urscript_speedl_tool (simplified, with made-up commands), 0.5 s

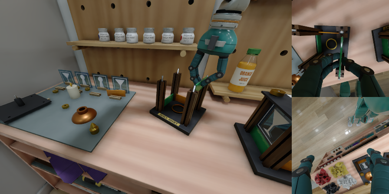R 345 -68 -206, 0 100 0, -71 0 71, 126, tips 0 -75 146, 12 74 147, -12 74 147. L 182 144 327, -6 100 4, 73 8 -68, 0, tips 0 9 145, 12 -7 146, -12 -7 146. Base. Head 45 32. Camera 318, 0 53 85, 100 0 0

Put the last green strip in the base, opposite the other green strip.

right: speedl(in_tool([0.000, 0.000, 0.000, 0.00, 0.00, 0.00]), a=5)
right: rq_move(0)
right: set_thumb([0.000, 0.000, 0.000])
right: set_index([0.000, 0.000, 0.000])
right: set_middle([0.000, 0.000, 0.000])
left: speedl(in_tool([0.001, 0.004, 0.111, -0.46, -0.01, 0.01]), a=5)
left: rq_move(255)
left: set_thumb([0.000, 0.013, 0.005])
left: set_index([0.000, -0.011, 0.005])
left: set_middle([0.000, -0.010, 0.004])
set_base([0.000, 0.000, 0.000])
set_head([0.00, 0.00])
